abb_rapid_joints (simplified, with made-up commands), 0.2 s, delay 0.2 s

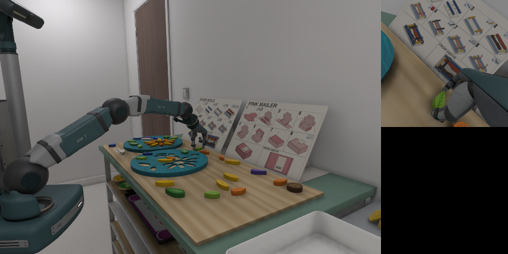R joints -45 55 46 42 10, 586 565 32, -7 8 -99, 79 61 -1, 28, tips 15 16 124, 15 74 125, 6 44 68. Torso joints 482. Base. Camera 551 -696 362, -1 98 -17, 100 0 -3
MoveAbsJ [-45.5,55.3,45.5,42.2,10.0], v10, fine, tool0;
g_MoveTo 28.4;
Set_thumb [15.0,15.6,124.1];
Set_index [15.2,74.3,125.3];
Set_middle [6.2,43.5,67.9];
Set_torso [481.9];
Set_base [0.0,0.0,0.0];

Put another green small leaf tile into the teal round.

MoveAbsJ [-44.6,49.0,60.2,29.0,35.6], v300, fine, tool0;
g_MoveTo 13.3;
Set_thumb [15.3,21.3,123.5];
Set_index [15.5,68.7,124.5];
Set_middle [6.2,43.5,67.2];
